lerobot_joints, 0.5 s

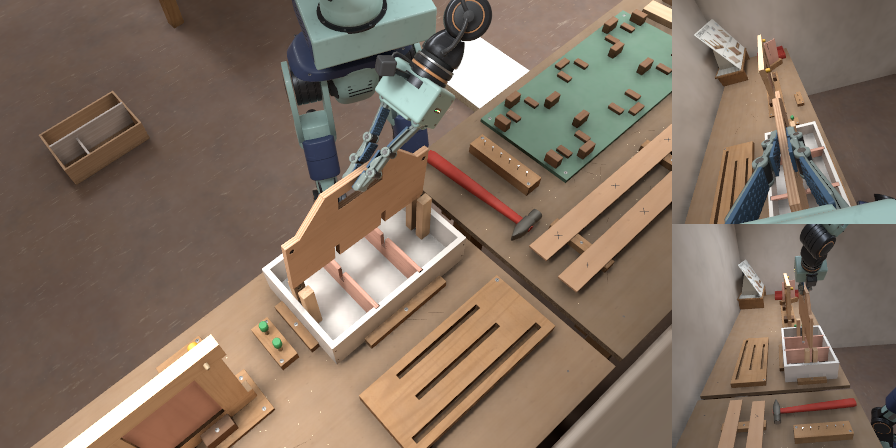R joints -39 19 -31 122 -60 47 -59, 501 -121 340, 30 -71 -64, -91 -41 2, 12. Torso joints 427. Base. Camera 1050 -235 1092, -53 6 -84, 27 96 -10
{"j1.pos": -38.8, "j2.pos": 18.9, "j3.pos": -31.2, "j4.pos": 122.0, "j5.pos": -60.5, "j6.pos": 46.6, "j7.pos": -59.3, "grip.pos": 8, "t1.pos": 426.7, "forward.pos": 0.0, "left.pos": 0.0, "turn_left.pos": 0.0}

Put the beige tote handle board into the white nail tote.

{"j1.pos": -38.1, "j2.pos": 18.0, "j3.pos": -31.4, "j4.pos": 123.4, "j5.pos": -60.3, "j6.pos": 44.3, "j7.pos": -58.4, "grip.pos": 0, "t1.pos": 426.8, "forward.pos": 0.0, "left.pos": -0.1, "turn_left.pos": 0.0}
